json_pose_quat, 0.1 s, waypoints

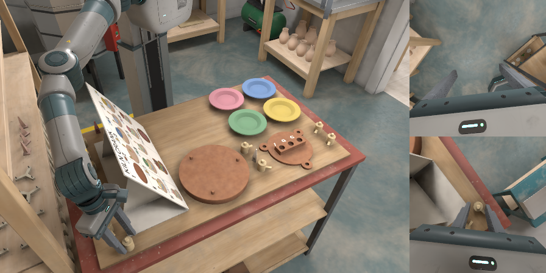R 628 -753 867, 24 10 -97, 38 -93 0, 44. L 512 732 987, 0 0 -100, 50 -86 0, 128. Base. Camera 1039 -910 1640, -45 55 -70, 77 63 -1
{"right": {"position": [0.628, -0.753, 0.867], "rotation": [0.025, -0.973, -0.192, -0.128], "gripper": 0.044}, "left": {"position": [0.512, 0.732, 0.987], "rotation": [0.000, -0.966, -0.260, 0.000], "gripper": 0.128}, "base": [0.000, 0.000, 0.000]}

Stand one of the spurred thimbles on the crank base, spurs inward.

{"right": {"position": [0.628, -0.753, 0.866], "rotation": [0.026, -0.972, -0.196, -0.128], "gripper": 0.017}, "left": {"position": [0.512, 0.732, 0.986], "rotation": [-0.004, -0.967, -0.254, -0.004]}}
